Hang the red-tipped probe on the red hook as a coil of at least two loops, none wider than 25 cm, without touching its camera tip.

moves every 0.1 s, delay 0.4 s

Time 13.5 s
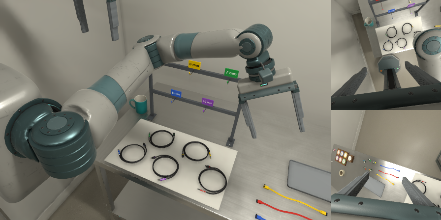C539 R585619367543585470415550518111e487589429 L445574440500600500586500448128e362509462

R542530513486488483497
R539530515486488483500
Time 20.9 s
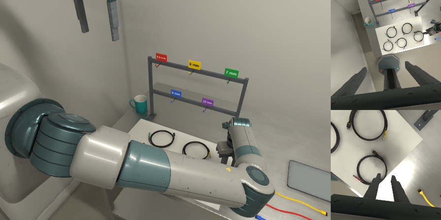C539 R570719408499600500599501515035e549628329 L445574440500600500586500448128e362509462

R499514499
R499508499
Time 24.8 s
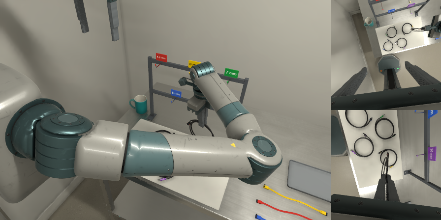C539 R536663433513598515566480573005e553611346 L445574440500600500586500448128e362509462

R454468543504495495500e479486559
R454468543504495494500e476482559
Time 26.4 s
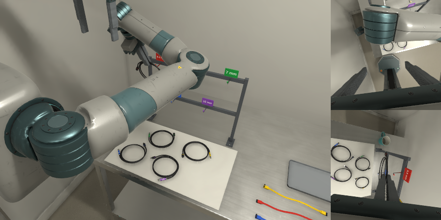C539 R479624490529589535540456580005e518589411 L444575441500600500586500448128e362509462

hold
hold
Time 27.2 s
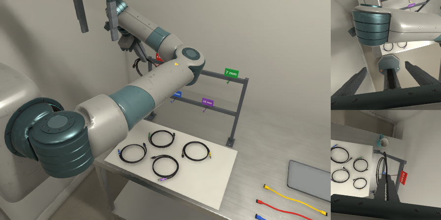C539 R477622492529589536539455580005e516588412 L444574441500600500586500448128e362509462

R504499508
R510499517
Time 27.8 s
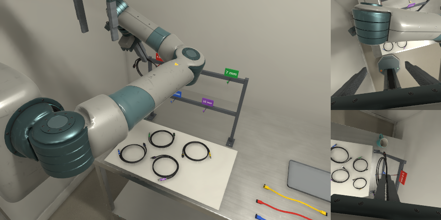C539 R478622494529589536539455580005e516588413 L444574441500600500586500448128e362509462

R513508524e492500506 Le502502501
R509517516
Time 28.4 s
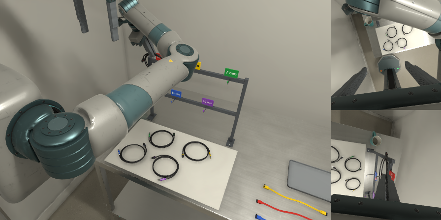C539 R486624508529589536539455580005e512587416 L444574441500600500586500448128e362509462

R500513498
hold
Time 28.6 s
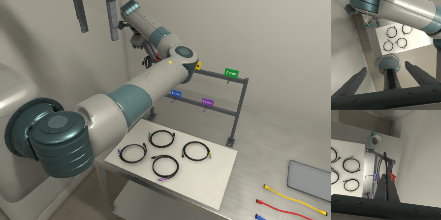C539 R486628509529589536539455580005e512588416 L444574441500600500586500448128e362509462

hold
hold
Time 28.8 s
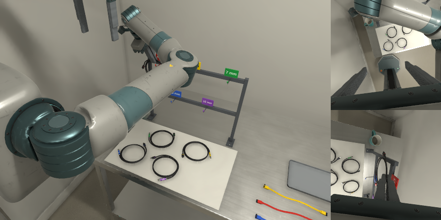C539 R487633509529589536539455580005e512592415 L445574441500600500586500448128e362509462

hold
R499499499
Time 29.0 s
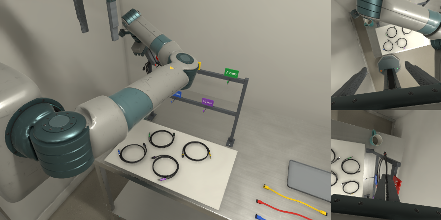C539 R487635509529588536539454580005e512594415 L445574441500600500586500448128e362509462

hold
hold
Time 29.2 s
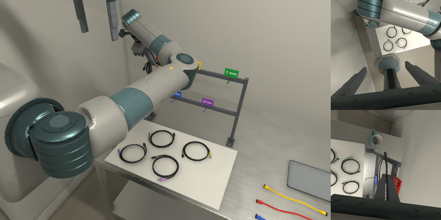C539 R487635509529588536539454580005e512594415 L444574441500600500586500448128e362509462

R499499499500500500516
hold
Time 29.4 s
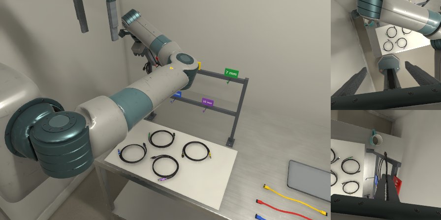C539 R487635509529588536539454580005e512594415 L445574441500600500586500448128e362509462

hold
hold
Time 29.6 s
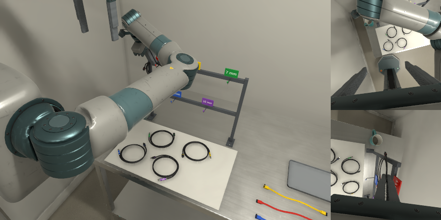C539 R487635509529589536539454580005e512594415 L445574441500600500586500448128e362509462

hold
hold
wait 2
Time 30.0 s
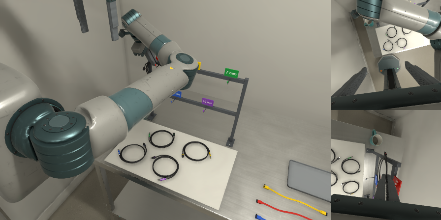C539 R487635509530589536539455580005e512594415 L445574441500600500586500448128e362509462

R498494495
R493486489
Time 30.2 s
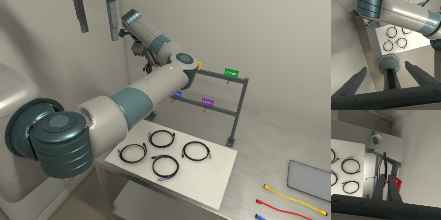C539 R486635509529589536539455580021e512594415 L445574441500600500586500448128e362509462

R489474481500500500507e504486498
R486463474e505480496 Le502502502
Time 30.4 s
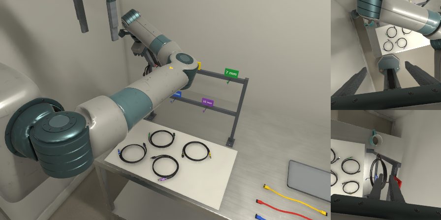C539 R486636509529589536539455580021e512594415 L444574441500600500586500448128e362509462

R486454470500500500514e506477496
R486449468e505474496 Le502499503
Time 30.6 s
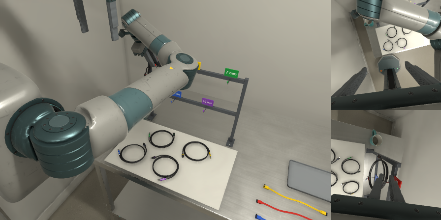C539 R486635509529589536539455580021e512593415 L445574441500600500586500448128e362509462

R488452470500500500504e505472495
R490459474e504466494
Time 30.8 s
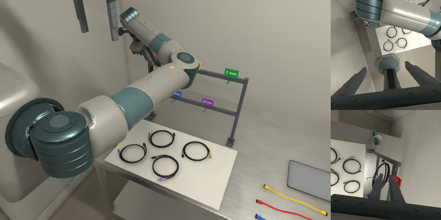C539 R484630506529588536539454580028e514590414 L445575441500600500586500448128e362510461

R493470482e503471495
R496483489e501481497
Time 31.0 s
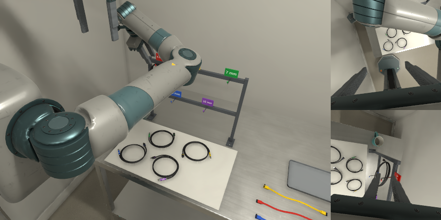C539 R482622501529588537538454580036e515586413 L445574441500600500586500448128e362508462

R498493495499501501500e500493499
hold
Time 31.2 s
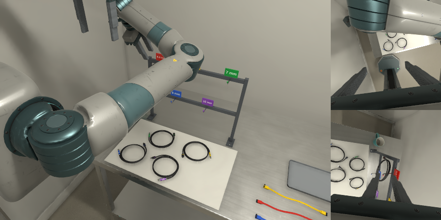C539 R480616497529588537538454580040e515584413 L444575441500600500586500448128e362509462

hold
hold
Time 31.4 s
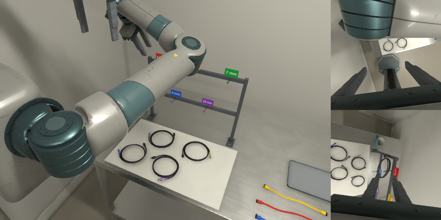C539 R479609493530588537538454580040e516576411 L445574441500600500586500448128e362509462

hold
hold
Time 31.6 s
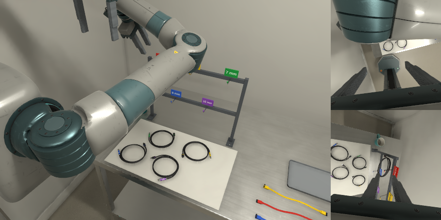C539 R479609492529588536539454580040e516576411 L444574441500600500586500448128e362509462

hold
hold
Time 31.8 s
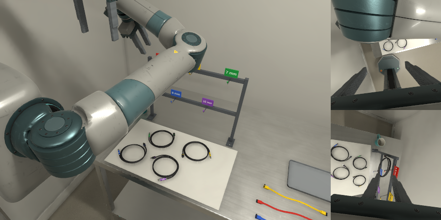C539 R479609492529589536539455580040e516576411 L445574441500600500586500448128e362509462

hold
hold
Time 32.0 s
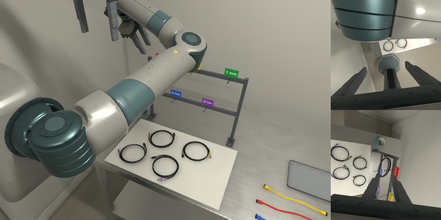C539 R479609492529589536539455580040e516576411 L445574441500600500586500448128e362509462

hold
hold
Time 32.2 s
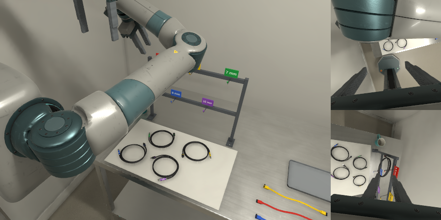C539 R479609492529589536539455580040e516576411 L445574441500600500586500448128e362509462

hold
hold
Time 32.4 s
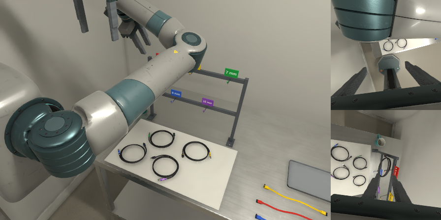C539 R479609492529589536539455580040e516576411 L445574441500600500586500448128e362509462

hold
hold
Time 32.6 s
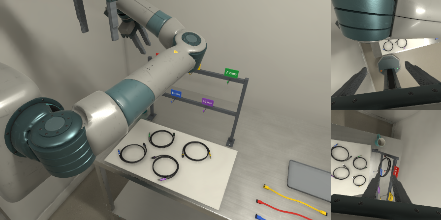C539 R479609492529589536539455580040e516576411 L445574441500600500586500448128e362509462

hold
hold
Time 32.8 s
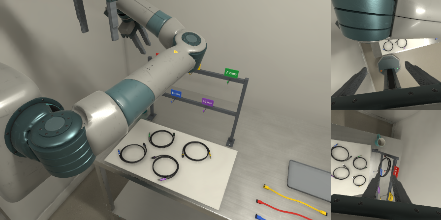C539 R479609492529589536539455580040e516576411 L445574441500600500586500448128e362509462

done
